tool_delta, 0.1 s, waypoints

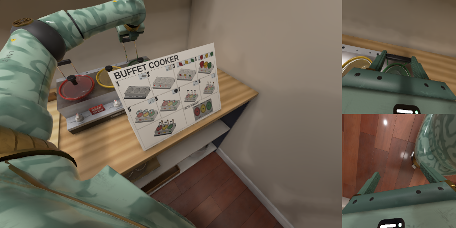R 276 902 -245, -13 97 -22, -87 0 49, 110. L -212 221 676, -41 65 64, 85 2 52, 65. Base. Head 30 50. Camera 1309, 0 77 64, 100 0 0

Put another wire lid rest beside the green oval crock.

R500501501500500500500 L513499529499500501495 B500500500 E497500
